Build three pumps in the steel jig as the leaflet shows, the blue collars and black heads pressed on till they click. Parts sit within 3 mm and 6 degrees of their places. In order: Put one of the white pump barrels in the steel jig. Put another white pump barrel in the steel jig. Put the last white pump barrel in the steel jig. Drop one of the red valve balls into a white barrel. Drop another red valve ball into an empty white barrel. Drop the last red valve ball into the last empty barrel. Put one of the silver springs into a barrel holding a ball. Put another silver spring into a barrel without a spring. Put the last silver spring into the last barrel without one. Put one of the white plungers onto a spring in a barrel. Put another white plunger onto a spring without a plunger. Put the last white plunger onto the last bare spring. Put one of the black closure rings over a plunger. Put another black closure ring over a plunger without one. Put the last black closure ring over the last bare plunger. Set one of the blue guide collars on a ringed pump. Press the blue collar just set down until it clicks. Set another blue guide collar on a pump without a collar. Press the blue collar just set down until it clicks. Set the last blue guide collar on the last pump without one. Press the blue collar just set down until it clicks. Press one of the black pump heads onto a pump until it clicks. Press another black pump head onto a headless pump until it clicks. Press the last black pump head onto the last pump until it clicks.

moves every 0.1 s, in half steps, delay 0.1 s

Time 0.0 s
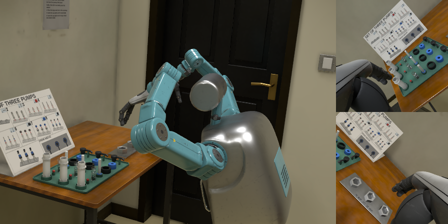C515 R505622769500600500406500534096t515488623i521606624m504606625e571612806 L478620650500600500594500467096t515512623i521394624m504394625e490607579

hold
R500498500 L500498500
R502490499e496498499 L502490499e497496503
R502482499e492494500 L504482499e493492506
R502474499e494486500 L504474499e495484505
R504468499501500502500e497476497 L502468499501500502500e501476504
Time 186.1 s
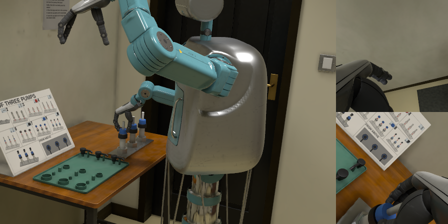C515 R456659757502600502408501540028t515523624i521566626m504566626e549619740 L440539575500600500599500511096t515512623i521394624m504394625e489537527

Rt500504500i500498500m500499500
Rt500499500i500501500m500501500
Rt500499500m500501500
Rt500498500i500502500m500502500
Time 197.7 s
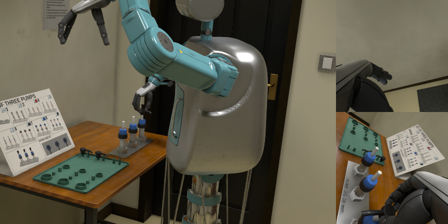C515 R476647803499600500413499452018t515530624i520563626m503563624e543592766 L441539574500600500599500511096t515512623i521394624m504394625e489537527

hold
hold
R506516501
R506510501
R506506503
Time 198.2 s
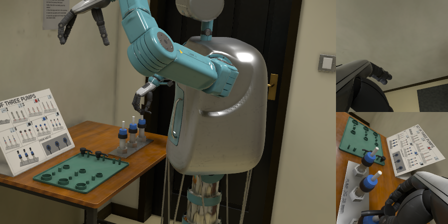C515 R476647803499600501413500451018t515529624i520563626m503563624e543592766 L441539574500600500599500511096t515512623i521394624m504394625e489537527

R504502501t503523492i500483494m501493498
R502500500t501508498i500494498m500498499
Rt500499500i500501500m500500499
Rt500499500m500501500
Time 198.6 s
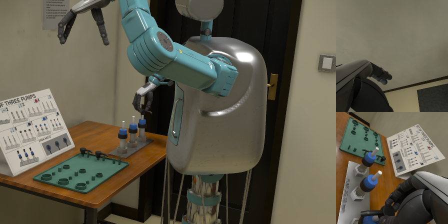C515 R476647803500600500412500452020t515528624i520564626m503563625e543592766 L441539575500600500599500511096t515512623i521394624m504394625e489537527

Rt500499500i500502500m500502500
Rt500499500i500502500m500502500
Rt500495500i500506500m500506500
hold
Rt500497500i500503500
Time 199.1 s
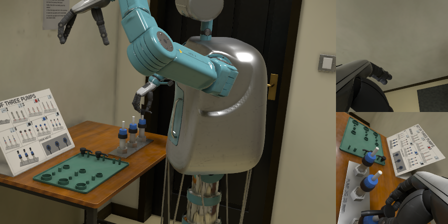C515 R476647803500600500412500452027t515526624i520568626m503567625e543592766 L440539575500600500599500511096t515512623i521394624m504394625e489537527

Rm501501500
R500498500t500501500i501499499
R500484500
R499466496t500499500i501501500m500502501
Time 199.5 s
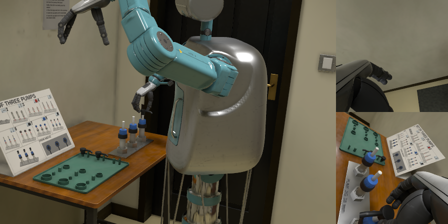C515 R476647803500600500412500452033t515523624i521570626m504570625e543592766 L440539575500600500599500511096t515512623i521394624m504394625e489537527

R485458475
R469460449
R455480428
R447500416498502500500e507506495
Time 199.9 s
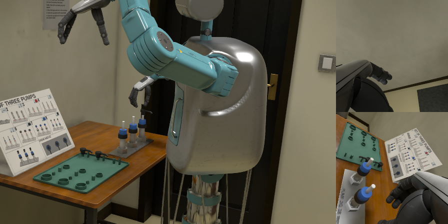C515 R472638796500600501412500452035t515522624i521571626m504572626e546590766 L441539575500600500599500511096t515512623i521394624m504394625e489537527

R442510409e503506496
R443512407e494506499
R443512407500502502500e487506502
R441510407
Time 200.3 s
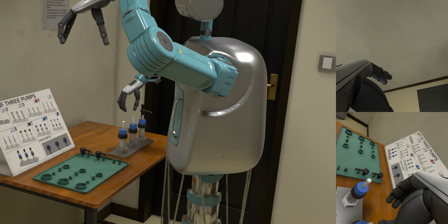C515 R460640776501600500412501453035t515522624i521571626m504572626e546591765 L440538575500600500599500511096t515512623i521394624m504394625e488537527

R441510407
R442512409
R442514409500502502500
R442518409
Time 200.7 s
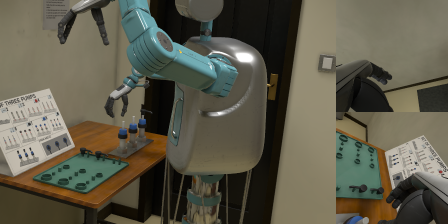C515 R449642759500600500411501453035t515522624i521571626m504572626e540591767 L440539575500600500599500511096t515512623i521394624m504394625e488537527

R446532414500502500500
R450550423
R457570437498502502500
R468586453
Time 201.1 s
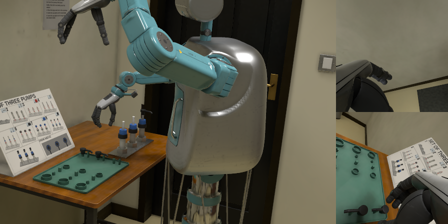C515 R436651739501600501411501455035t515522624i521571626m504572626e526591770 L440539575500600500599500511096t515512623i521394624m504394625e488537527

R479592469500500502500
R489590484
R495572493
R498548498
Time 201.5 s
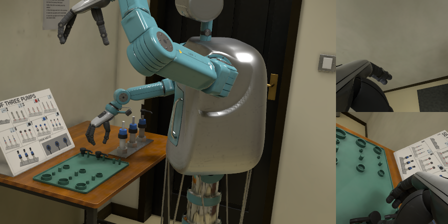C515 R432670733500600500411500455035t515522624i521571626m504572626e520601764 L440539575500600500599500511096t515512623i521394624m504394625e488537527

R500524500
hold
R500502502
hold
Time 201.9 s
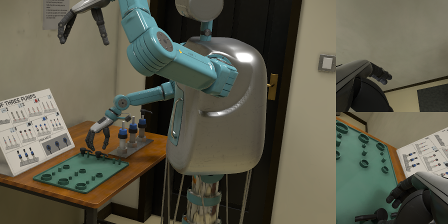C515 R432674732500600500411500455035t515522624i521571626m504572626e519605761 L440539575500600500599500511096t515512623i521394624m504394625e488537527

hold
hold
R502510500
R502520500
R502524500
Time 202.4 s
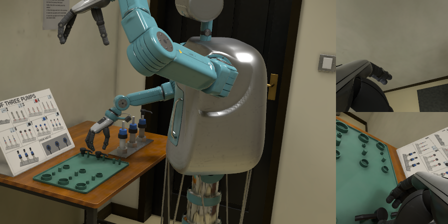C515 R432675733500600500411500455035t515522624i521571626m504572626e519605761 L440539575500600500599500511096t515512623i521394624m504394625e488537527

R502522500
R502514500
R500506500500502500500
R500500500
